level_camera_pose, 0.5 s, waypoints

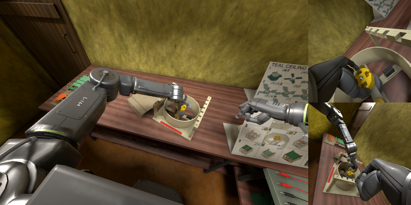R 308 330 218, -26 95 16, -50 -27 82, 0, tips 18 37 68, 14 40 105, 5 37 63, -9 34 55, -19 32 50. L 168 521 426, 4 100 -1, -57 1 -82, 30, tips 14 -9 104, 13 -66 105, 6 -37 53, -9 -36 47, -18 -35 43. Base. Head 14 49. Camera 1412, 0 75 66, 100 0 0
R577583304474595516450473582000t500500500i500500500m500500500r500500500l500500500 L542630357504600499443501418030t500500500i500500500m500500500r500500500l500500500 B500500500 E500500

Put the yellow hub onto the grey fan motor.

Rt500500501i500501501r500500501l500500501 L542630357502600499443500418033t500501500i500499500r501501501l501501501 E499500
